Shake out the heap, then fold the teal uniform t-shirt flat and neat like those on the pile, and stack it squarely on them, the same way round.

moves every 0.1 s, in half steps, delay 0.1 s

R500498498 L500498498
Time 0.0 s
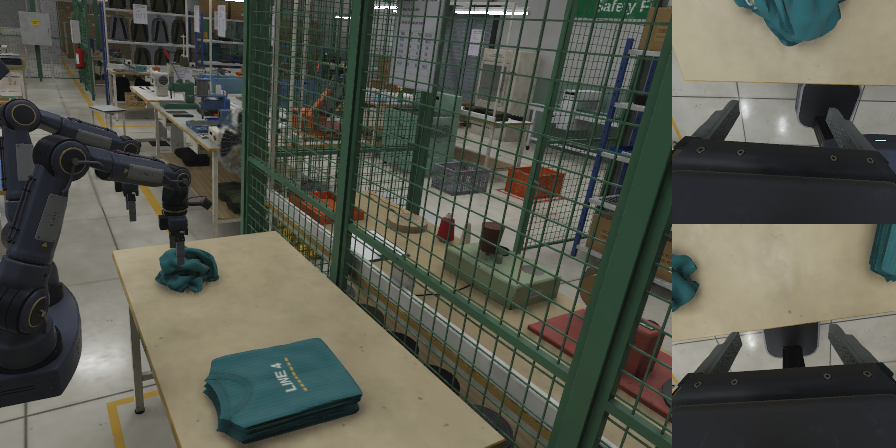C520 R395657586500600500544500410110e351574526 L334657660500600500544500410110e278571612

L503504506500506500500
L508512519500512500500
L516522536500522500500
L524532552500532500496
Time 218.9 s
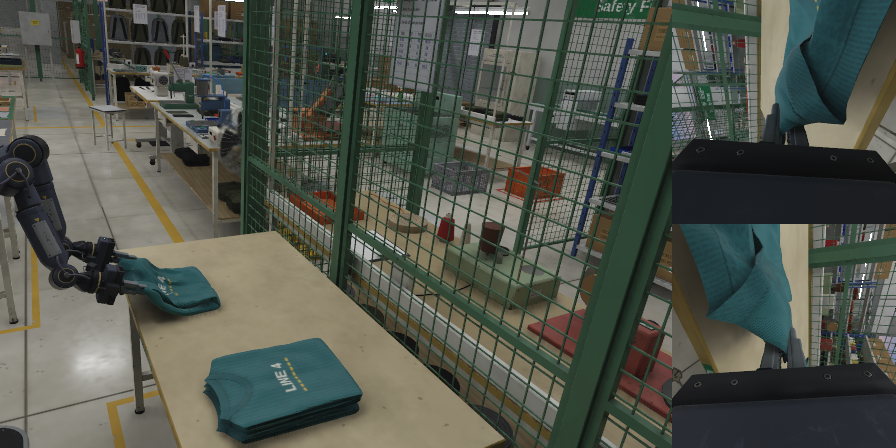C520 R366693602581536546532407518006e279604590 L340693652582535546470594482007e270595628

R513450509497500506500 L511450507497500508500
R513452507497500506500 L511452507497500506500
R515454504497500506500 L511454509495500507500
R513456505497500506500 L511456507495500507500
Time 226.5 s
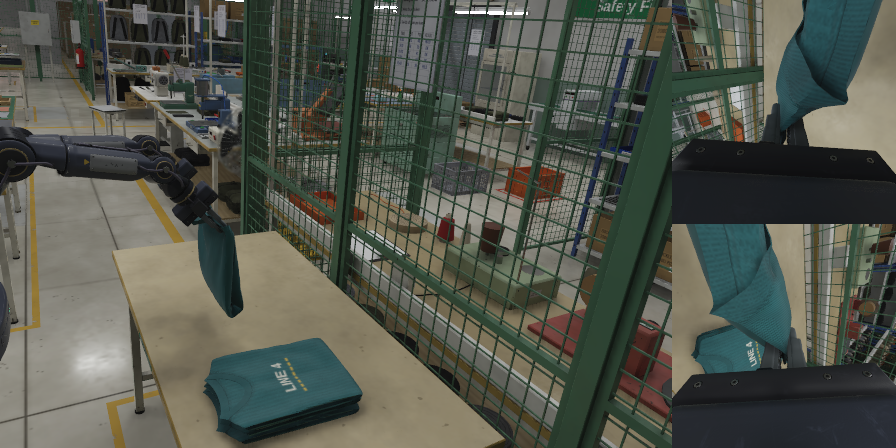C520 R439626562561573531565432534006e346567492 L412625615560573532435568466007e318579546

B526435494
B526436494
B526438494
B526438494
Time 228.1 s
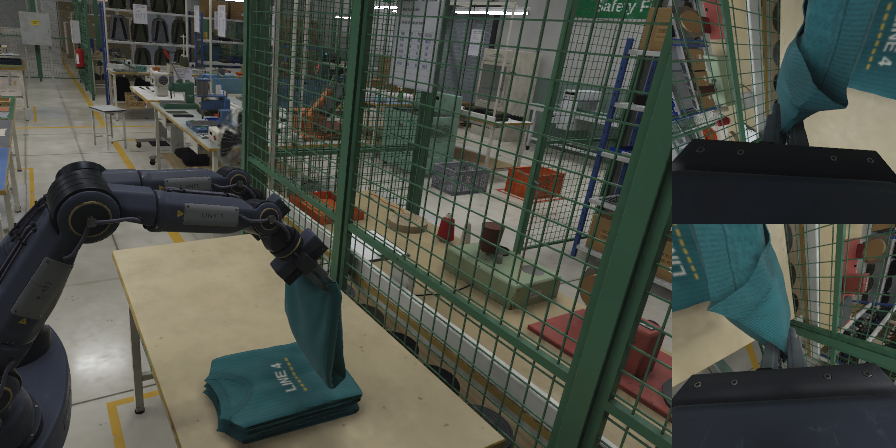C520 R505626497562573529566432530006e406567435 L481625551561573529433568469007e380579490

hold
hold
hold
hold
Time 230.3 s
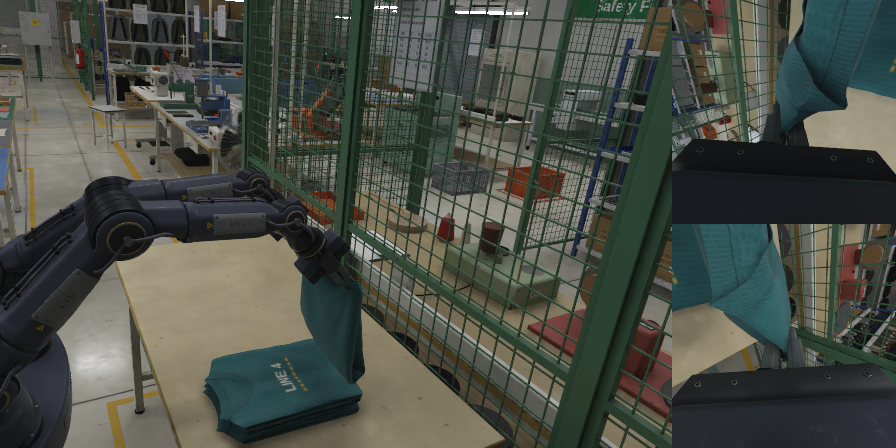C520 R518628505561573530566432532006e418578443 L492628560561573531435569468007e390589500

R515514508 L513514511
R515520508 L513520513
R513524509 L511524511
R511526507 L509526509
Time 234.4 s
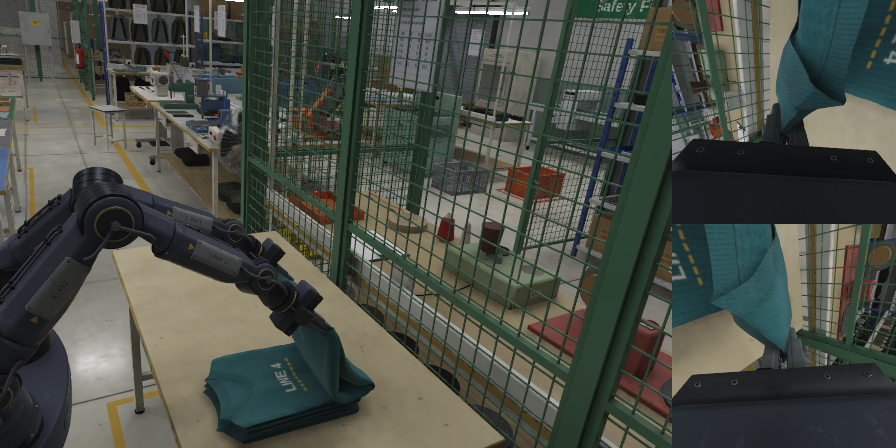C520 R505656500566568533561427530006e410573446 L479657556566568533439573470007e384582494

R477518489502500498500 L477518489502500498500
R472522487502500496500 L473522489502500498500
R474522487 L475522491502500496500
R475522491500500498500 L475522491
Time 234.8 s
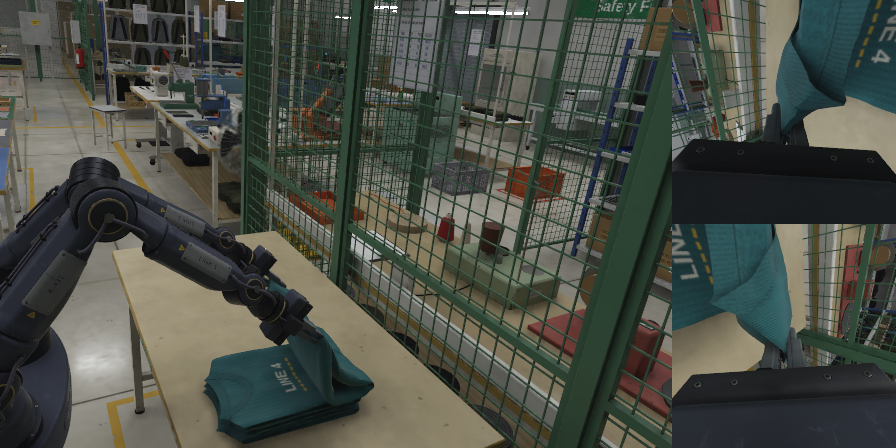C520 R500661497567566533559425530006e406572449 L474661554567566534441576471007e380577500

R475522489502500498500 L475524491502500498500
R474524487502500496500 L473524489502500498500
R477522489 L473522491502500498500
R477524491502500498500 L475524491502500496500
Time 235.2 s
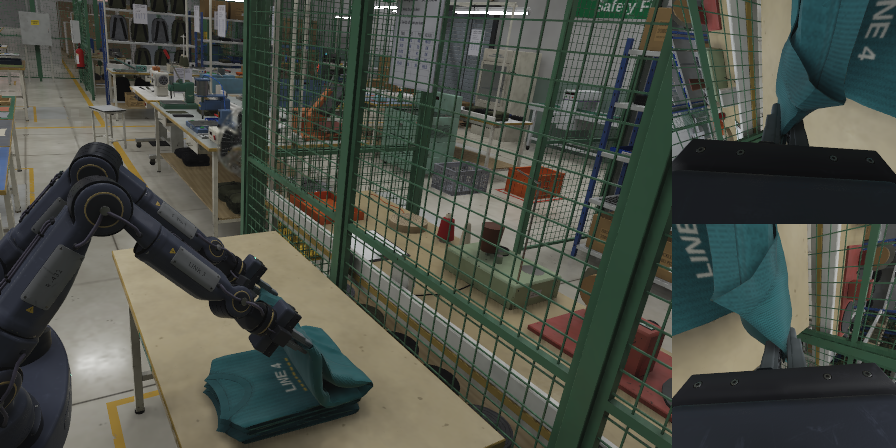C520 R495666495569564534557423529006e403573455 L469667552568564535443577471007e376573514

R477524489502502496500 L477524489502500496500e494504551
R477524489502500496500 L477524489502500496500e500506536
R477524489502500496500 L477524491502500496500e503508530
R476526487502500496500 L477524491502500496500
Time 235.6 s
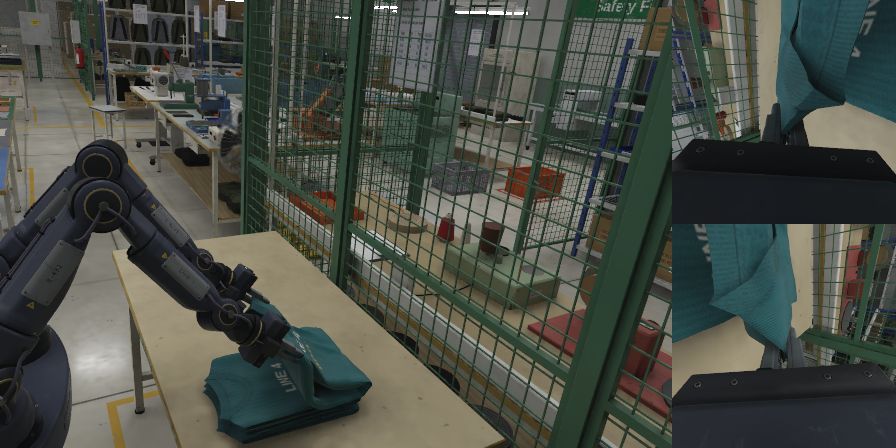C520 R490672493571562535555421528006e400575461 L464672550571561536446579472007e375574524

R477526491502500496500 L477526491502500498500
R479524490502500496500 L479526490502500498500
R479524488502500496500 L479526490502500496500
R479526490e500518518 L477524491504500496500
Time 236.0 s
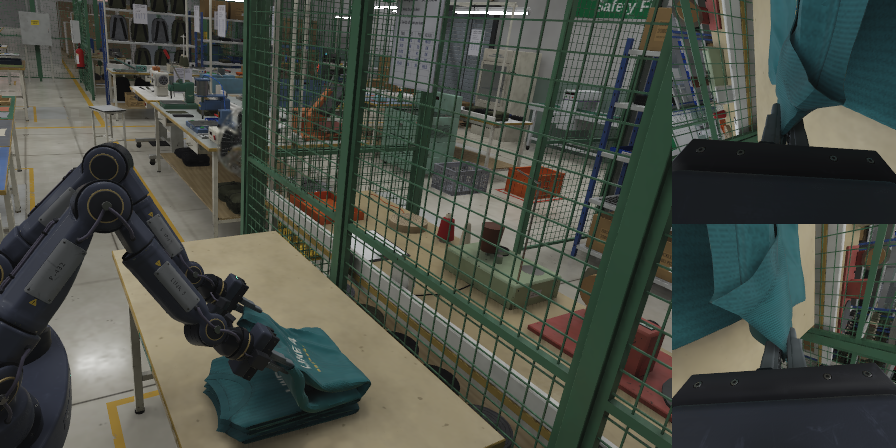C520 R485678491572559536553419527006e398579467 L460678548572559536448581473007e376577528

R479526490502500496500e502520520 L477526491504500496500
R479526490504500496500e501522524 L479526490502500496500
R477526491504500496500e499524524 L479526492502500496500
R479526490e499526524 L479526492504500496500
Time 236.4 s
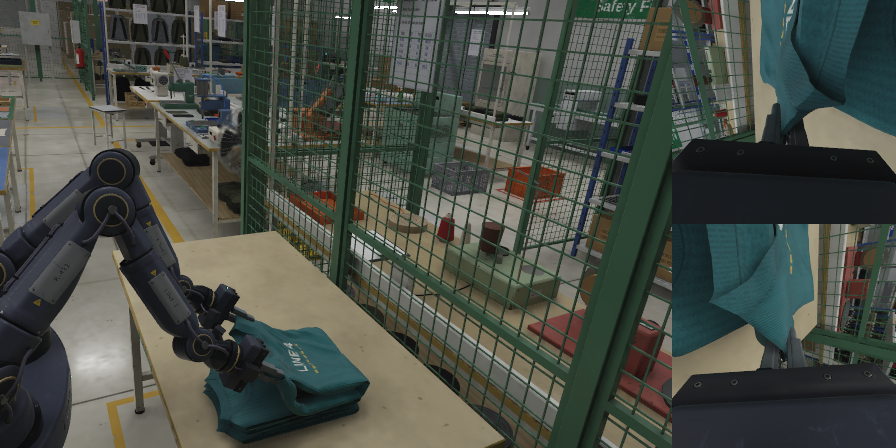C520 R481684489574556537550417525006e398583472 L455684546574556537450583474007e379580531

R479526490502500496500e501526524 L479526492504500496500
R481526490502500496500e501528526 L479526490502500496500
R481526490502500496500e501530524 L479526490502500496500
R479526490503500494500 L479526492504500496500
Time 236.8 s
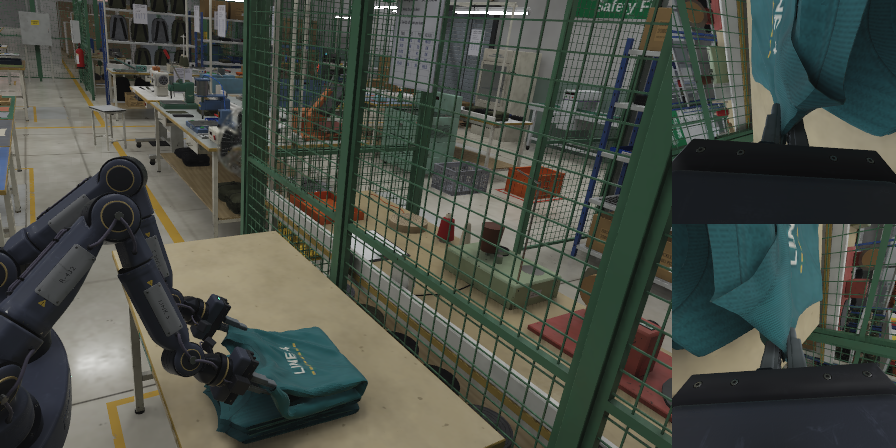C520 R477690487576554537548416525006e397589477 L451690544576553538453585476007e383585533

R479526490 L481526492504500496500
R483524492502500496500 L483524492504500496500
R485522492502500496500 L483522492502500496500
R487516493 L487516493502500496500
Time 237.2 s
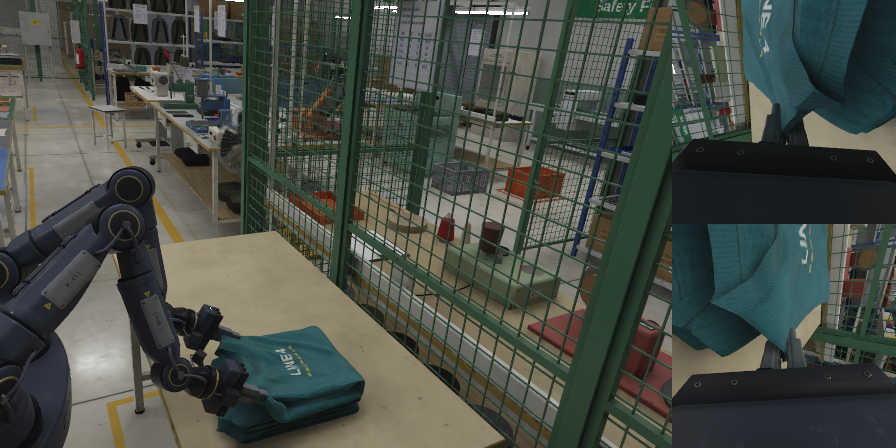C520 R473696486577551538545414523006e398596482 L447696543577550539455586477007e387591533

R489510495502500498500 L492510497
R494506497 L494504497
hold
hold
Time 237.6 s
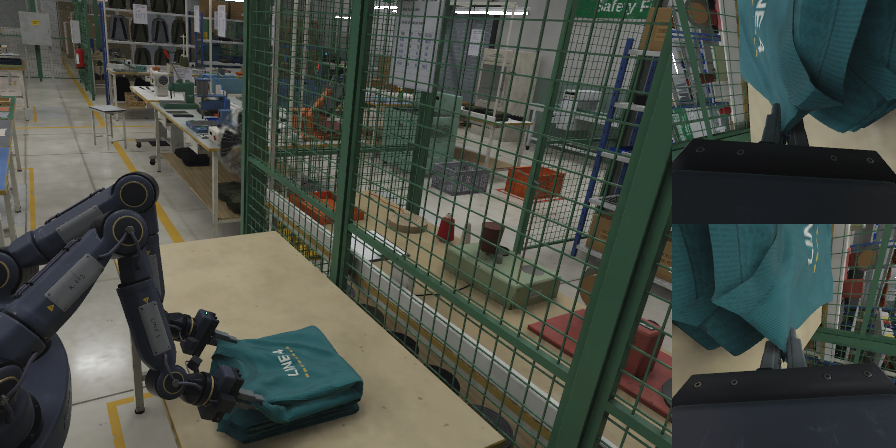C520 R472698485578550538544413523006e398598483 L446698542578549539456587477007e388593533

hold
hold
hold
R500498498
hold
R500498500
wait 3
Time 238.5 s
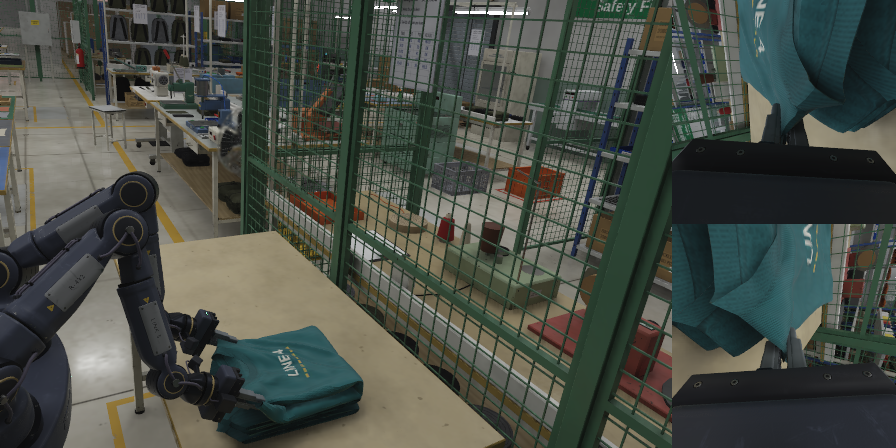C520 R472698486578550538544413523006e398598483 L446698542578549539456587477007e388593533

hold
R495504494 L494504497
R491508493 L489508495502500500500
R489510493 L489510493
R489510493 L489510493
R489512491502500500500 L489510493
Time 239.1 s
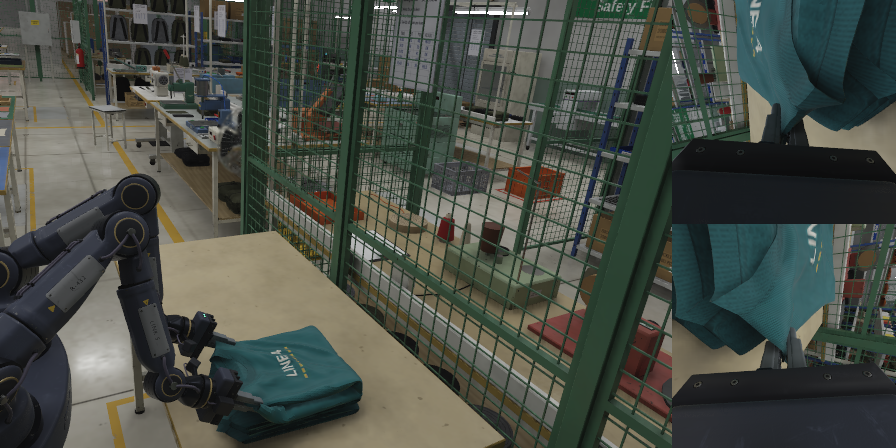C520 R470700485578550538544413523006e398600484 L444700541578549539456587478007e390595533

R489510493 L489510495500500500500
R494506497 L492506497
hold
hold
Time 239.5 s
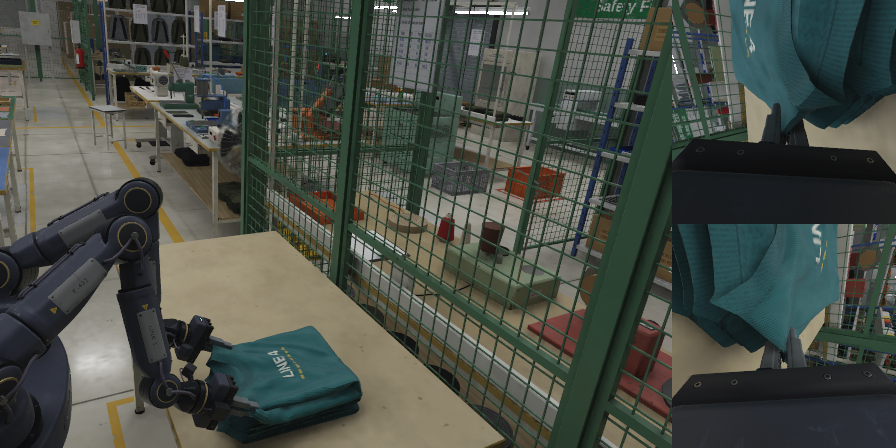C520 R469702484578549539544413522006e399602485 L443702541578549539456587478007e391596533

R498498498
L500498498
R498498498500500500525 L500498498500500500524
hold
R500496498 L498496500
R500494498 L498494498
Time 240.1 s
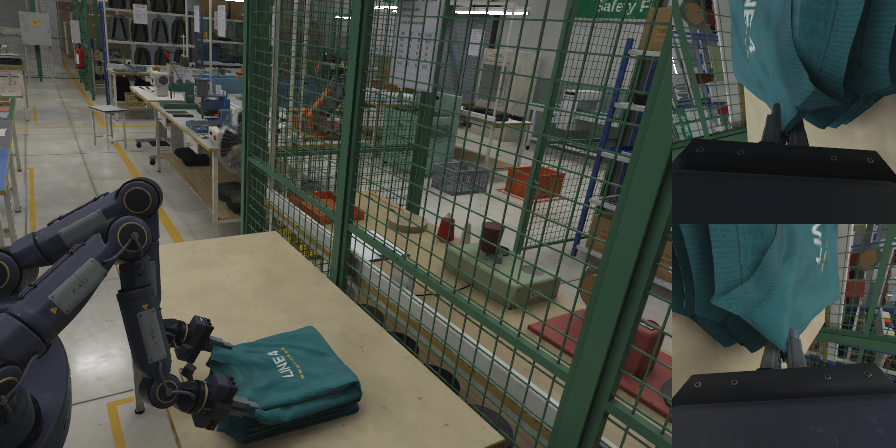C520 R469701484578550539544413522010e399602484 L443701541578550539456587478018e390596533

L498494498
R498496500500500502500
R498494500 L500496498
hold
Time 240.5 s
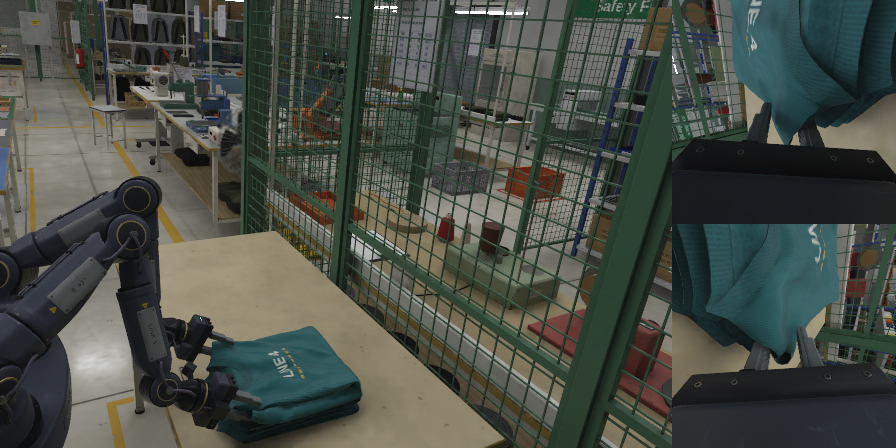C520 R469701484577550539545414522031e399600484 L443701541577550539456587478031e390595533

hold
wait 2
R493500495 L494498497
R487500491498500500500 L487498493498500502500
R481500488498500502500 L479498490498502504500
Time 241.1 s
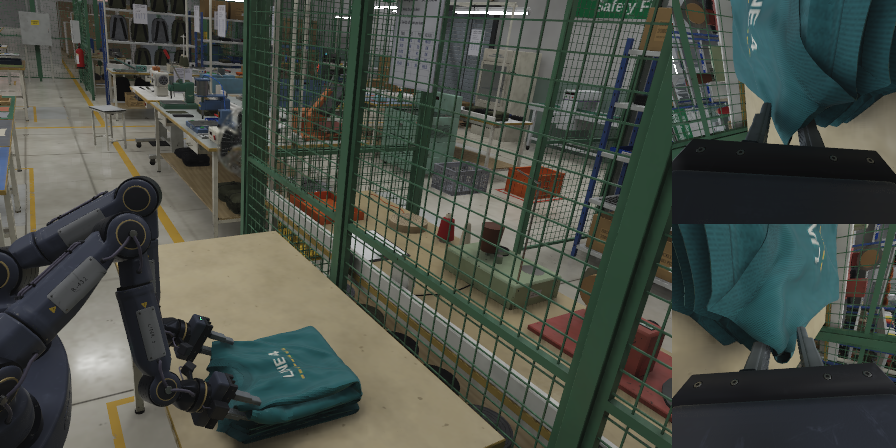C520 R468701483577551539545414523031e398600484 L442701540577550539455586477031e390595533

R478498486498500502500 L475498489498502504500
R476500485498500502500 L475498489498500504500e497492494
R476502485498500504500 L473500489e501494492
R476500485498500504500 L473500489498500502500
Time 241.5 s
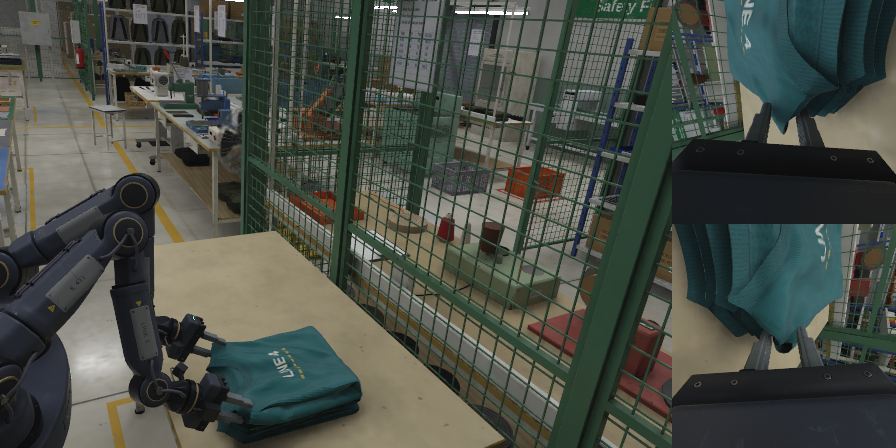C520 R463701480576553538547415524031e397599484 L436701538576553538452585477031e389593532

R476500485498500502500 L475500489496500504500
R476500485498500502500 L473498489
R476498483498500502500 L473498489498500502500
R476498483498500504500 L473498491498500504500
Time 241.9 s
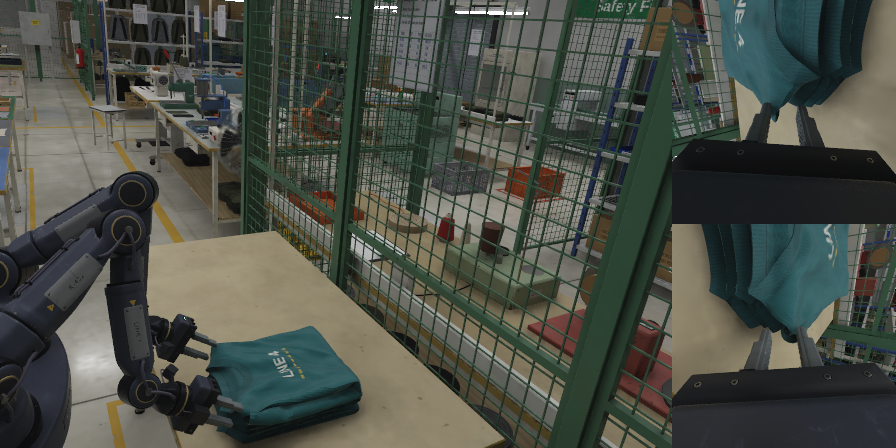C520 R458701477575555537549417525031e396598484 L430701536575556537450583475031e388592533

R478498484498500504500 L475498491
R480498484498500502500 L477498491498500502500
R480500486498500502500 L479500492498500502500
R485500488 L481500494
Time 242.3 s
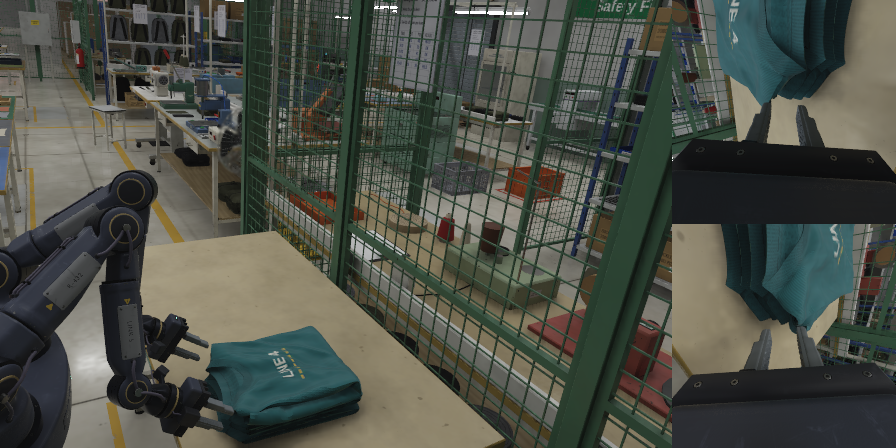C520 R453701474573558536551418526031e395597484 L425700534573558536448582474031e388591533

R489498491 L485500494500500502500
hold
hold
hold
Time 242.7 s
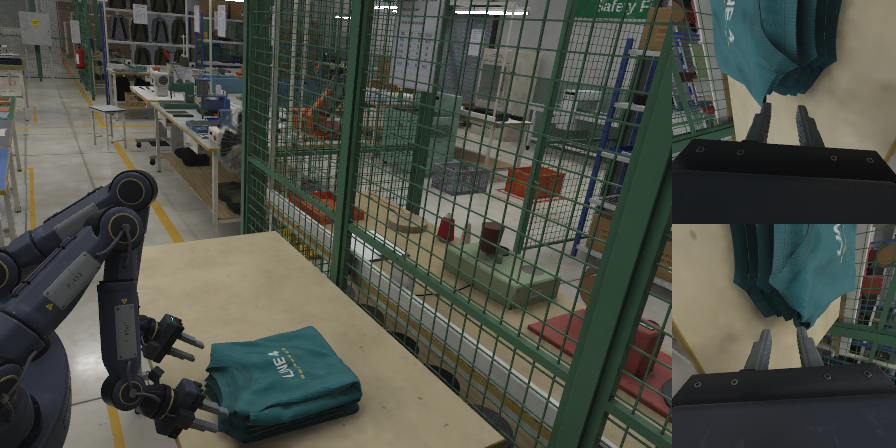C520 R452701473573558536552418526031e395597484 L424701533573558536448581474031e388591532

hold
R500482496500500502503 L498480500500500502503
R501462494498500504510 L496460502498500502510
R503440494496500504500 L496442504496500504500e441432496
R506426495497500506516 L497428508497498506512
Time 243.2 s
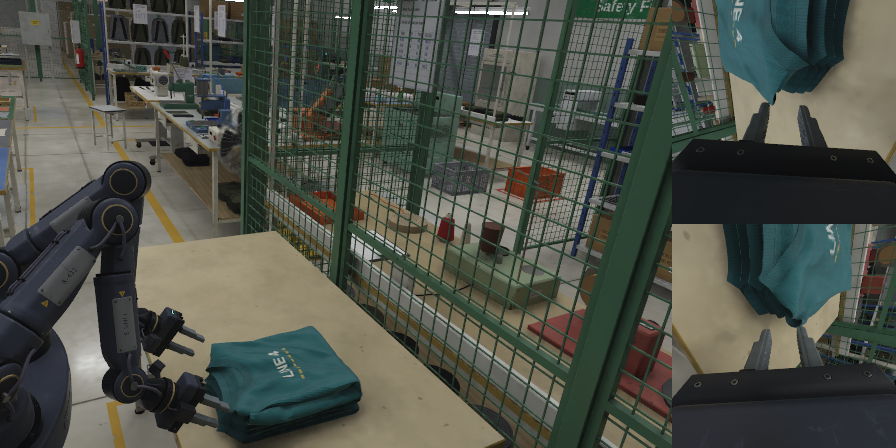C520 R453693472572560535553420527031e392587478 L423693534571560535446580473041e380582532

R507422493497500508500 L499420510497498506500
R511426493497500508511 L501424512497500506506
R516424496497500508500 L508426515497500508500
R520424500497500508505 L512424517497500508506
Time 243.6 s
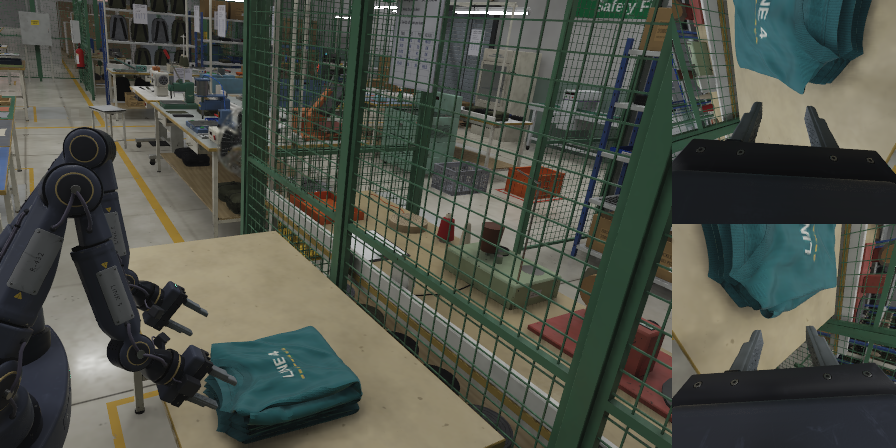C520 R455676471568565534559424529053e385566457 L424676537568565534442576471053e359566531

R524428501495500509500 L516426518495500509500
R529428505495500509506 L520430520495500509505e432466469
R529436507497500506500 L522436520497500508500e452476465
R531442507497500506500 L524440519497500506500e465484476
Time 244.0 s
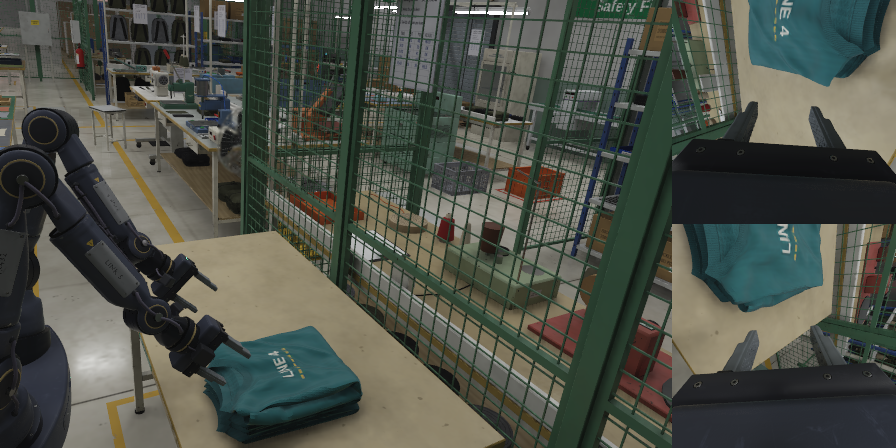C520 R462661472563570532563429532064e380557437 L429661542563571532437571468064e343558526

R531446507495500507506 L524444519497500506506e472492501
R535444510497500506500 L529444523497500506500e477500525
R538442512497500506504 L531444525497500506505e483504532
R540442512497500506500 L531444527497500508500
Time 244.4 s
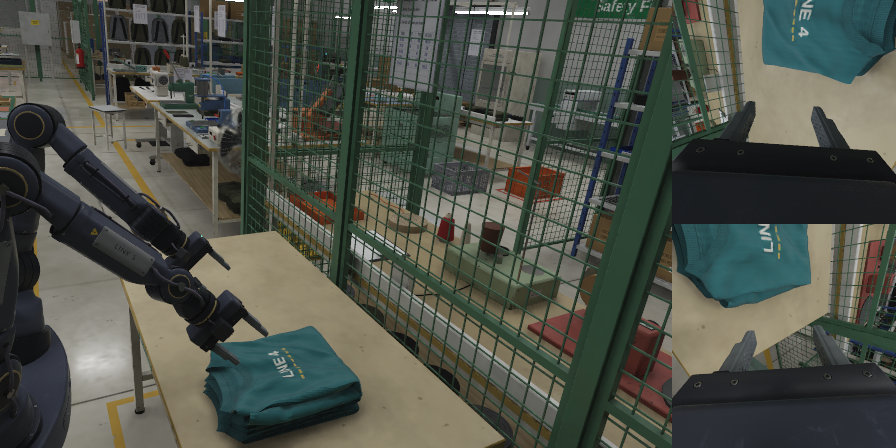C520 R470649474559575530567434534074e383555424 L435649547560574530434567466075e338557529

R540446512497500506500 L531448525497500508500
R531458511497500506500 L526460517497500506500
R523472509 L519472512
R511486505 L509484507
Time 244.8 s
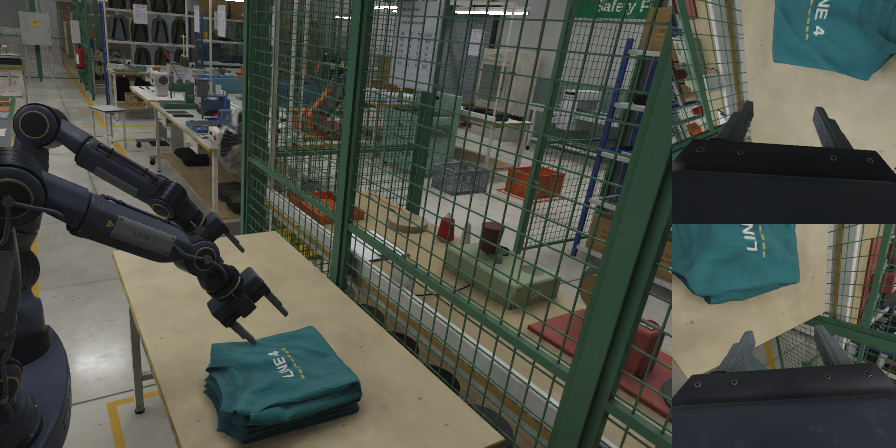C520 R477640476556578528570437535074e387556421 L442640551556578528431563465075e339559533

R502494502500500500503 L502492502500500500503
hold
hold
hold
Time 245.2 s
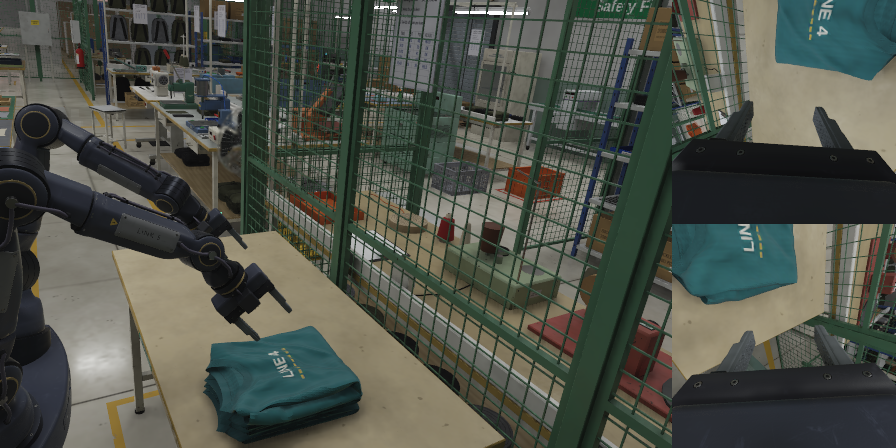C520 R478639477556578528570438535077e388556421 L442639551556578528431563465078e339559533

hold
hold
R487498491500500500504 L485498496500500500503
R474496483500500502513 L473496489498500502512
R461492474498500504500 L458494483498502504500
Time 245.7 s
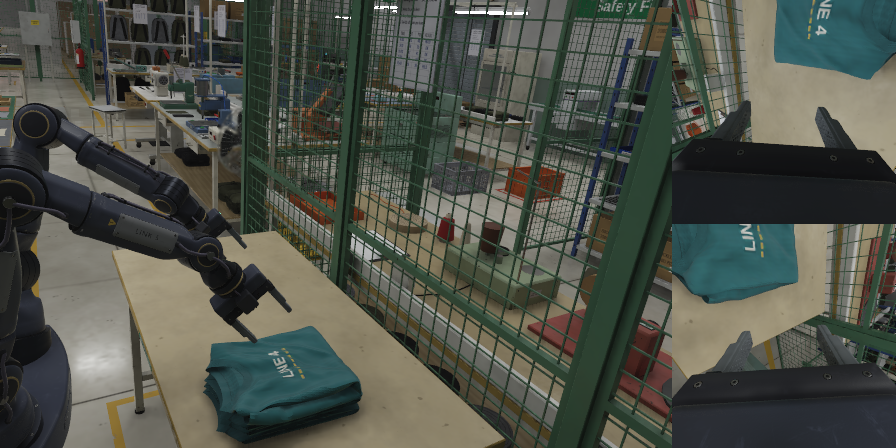C520 R475639475555578528570438535090e386556419 L440639551555578528430562464090e336558533

R452492469498502504509 L447494478498502504509
R448492468498502504500 L443492478498500504500
R450492467496500504507 L443492480496500504507
R454494469496500504500 L448494482497500506500
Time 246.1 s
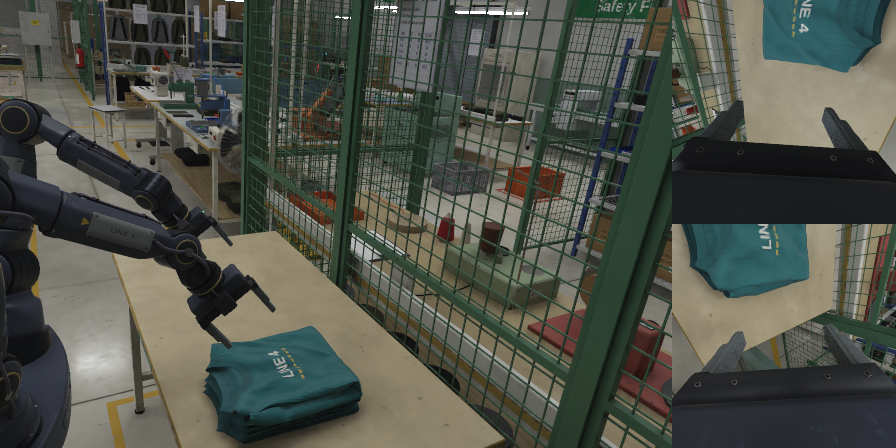C520 R465638468553581527572441536106e380555409 L428638546553580526428559464106e326557534

R459496472498500504503 L456496483498500504504
R468496479 L466496484498500504500
R476496485498500502500 L475496489
R487498491 L485498496
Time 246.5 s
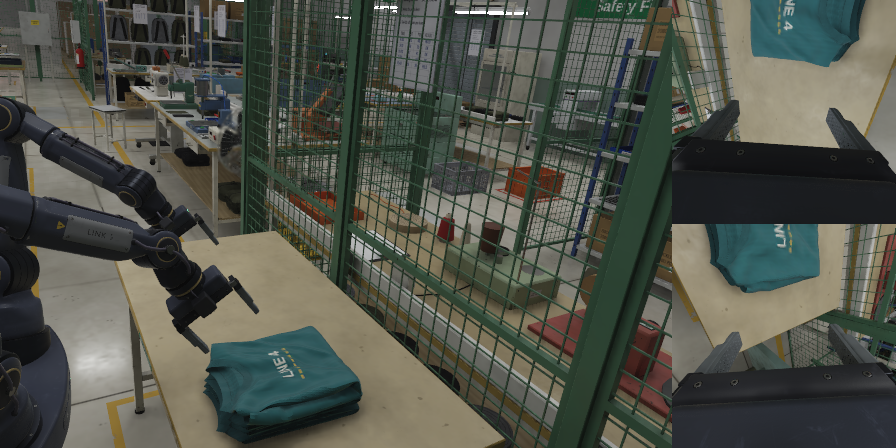C520 R458637464551582526573443537109e377556399 L420637543551582525426557464110e319557534

hold
hold
hold
hold
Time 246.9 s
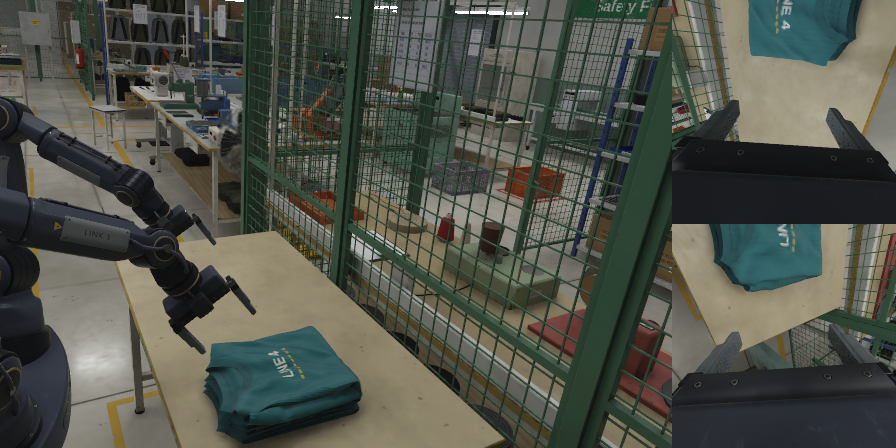C520 R457637464551582526574443537109e377556399 L420637543551582525426557463110e318557534

hold
hold
hold
hold
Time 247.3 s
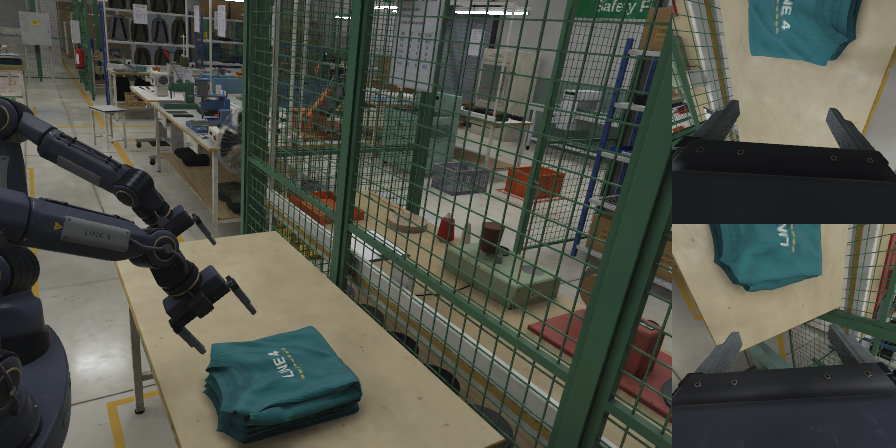C520 R457637464551582526574443537109e377556399 L420637543551582525426557463110e319557534

done
